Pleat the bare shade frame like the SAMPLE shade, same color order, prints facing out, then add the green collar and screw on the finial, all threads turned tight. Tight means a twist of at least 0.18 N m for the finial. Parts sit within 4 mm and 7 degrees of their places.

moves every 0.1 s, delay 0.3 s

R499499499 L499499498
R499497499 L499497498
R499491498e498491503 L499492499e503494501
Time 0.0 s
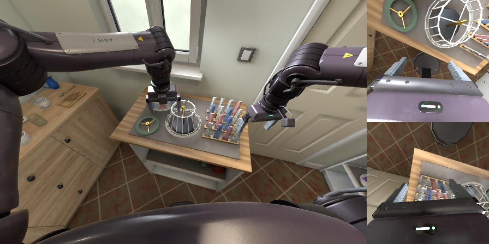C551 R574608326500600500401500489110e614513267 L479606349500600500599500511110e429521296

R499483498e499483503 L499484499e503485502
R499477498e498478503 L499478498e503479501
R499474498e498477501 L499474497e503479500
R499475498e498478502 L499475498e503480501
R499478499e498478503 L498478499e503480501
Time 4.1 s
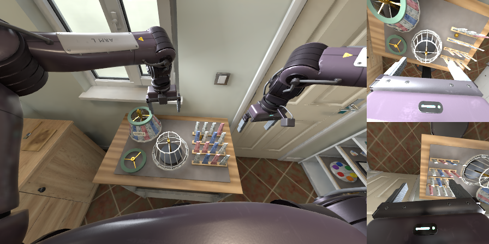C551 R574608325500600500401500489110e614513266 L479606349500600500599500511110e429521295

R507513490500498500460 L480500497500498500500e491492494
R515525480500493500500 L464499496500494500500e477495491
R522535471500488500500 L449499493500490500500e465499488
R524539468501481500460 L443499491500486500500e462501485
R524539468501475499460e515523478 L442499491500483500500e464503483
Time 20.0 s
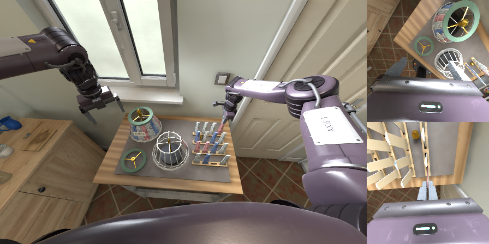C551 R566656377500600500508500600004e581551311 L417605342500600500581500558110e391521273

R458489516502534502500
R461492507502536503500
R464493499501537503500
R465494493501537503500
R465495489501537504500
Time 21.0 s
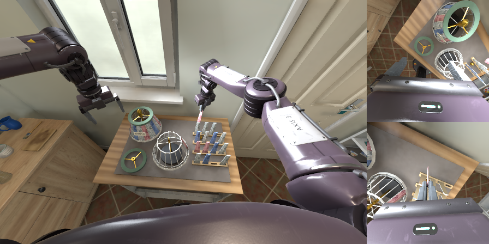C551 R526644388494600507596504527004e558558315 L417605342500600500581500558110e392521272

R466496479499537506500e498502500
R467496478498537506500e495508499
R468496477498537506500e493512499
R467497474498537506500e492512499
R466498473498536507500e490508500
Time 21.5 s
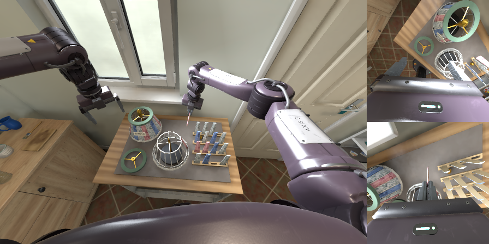C551 R507641378490599511590514458004e561560315 L417605342500600500581500558110e392521272

R464499472498531507500e488503500
R464500471498525505500e484498500
R469502474498517503500e481498500
R476504480499510502500
R484508487500505502500
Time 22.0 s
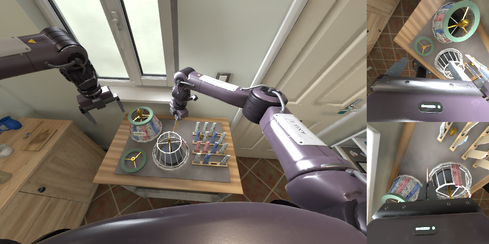C551 R487641364487598515545519413004e557563315 L417605342500600500581500558110e392521272

R490511492500502501500
R496513497
R499513500
R501512501
R501509501
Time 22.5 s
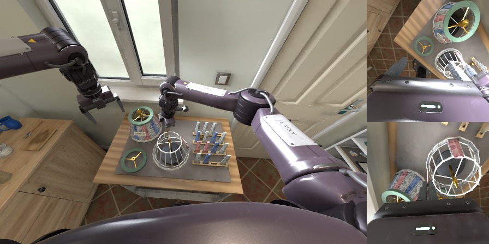C551 R476645357486598516532519407004e551566314 L418605342500600500581500558110e392521273

R501504500
R502501498
R502500498500501500500
hold
hold
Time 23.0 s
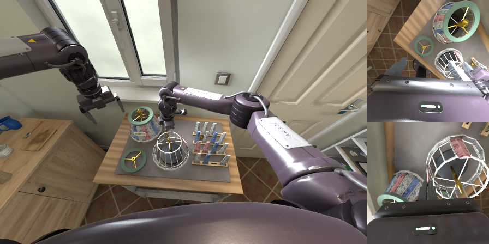C551 R476650358486598516532519407004e550568314 L417605342500600500581500558110e392521273

hold
hold
hold
R503499499
hold
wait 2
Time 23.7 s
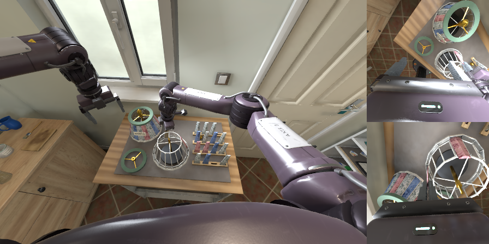C551 R476650358487598516531519407004e550568314 L417605342500600500581500558110e392521273

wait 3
R500501499
R500503500
R502504501
R504504501501500500500
R500504497503500498500
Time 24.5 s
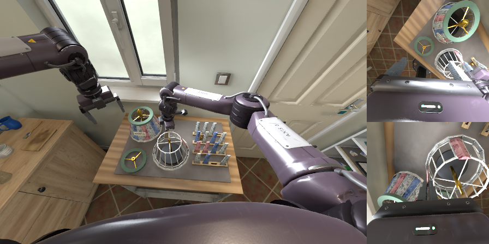C551 R476651358487598516531519407004e550568314 L417605342500600500581500558110e392521273

R495504493505501496500
R495505491507501496500
R498505490508501499500
R501503493
hold
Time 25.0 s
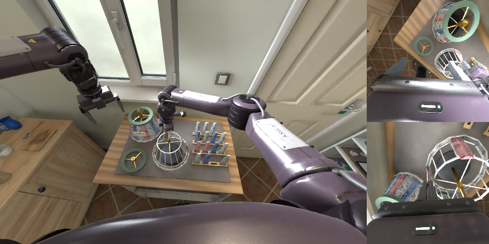C551 R475654357491597521531523408004e547569313 L417605342500600500581500558110e392521272

hold
hold
R501499499501500500516
hold
R501499499500500500500
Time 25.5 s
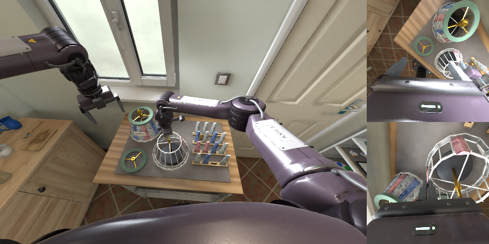C551 R474655355491596526531528409004e549570313 L417605342500600500581500558110e392521273

hold
hold
hold
R502498498
R502492496
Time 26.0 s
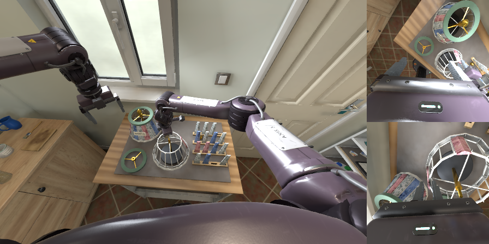C551 R474655355491596527531528409020e549570313 L417605342500600500581500558110e392521273

R504485494
R514481487499501500500
R525480480498503500500e524490503
R538486472494507500500e533482503
R549494466491512500500e538474502
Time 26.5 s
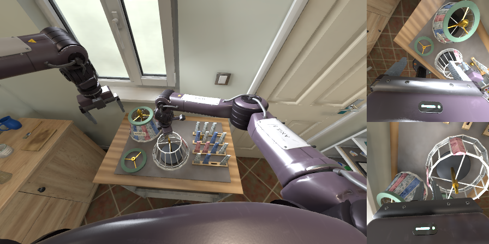C551 R477650352491596526530528409020e553569314 L418605342500600500581500558110e393521273

R554502464489514499500e536470500
R555507463488515499500e537483495
R553513465488515498500e538499491
R549518468489514498500e530499491
R540519473492510498500e523499492
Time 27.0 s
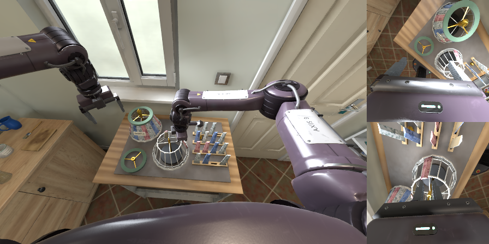C551 R501648335496599513510513401020e573557314 L417605342500600500581500558110e392521273

R531517480496506498500
R521519487498503499500
R511519492
R505517496
R502515498
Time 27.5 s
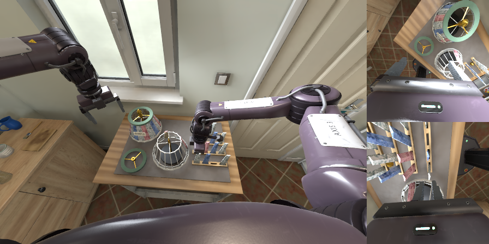C551 R521658323500600501493501400020e587559309 L417606342500600500581500558110e392521273

R500508500500500500500
hold
R500499499
hold
R501499499500500500480
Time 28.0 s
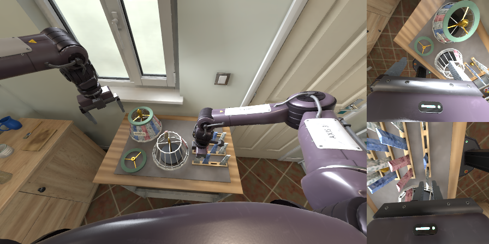C551 R522665322500600500493500400020e587562308 L417606342500600500581500558110e392521273

hold
hold
hold
hold
hold
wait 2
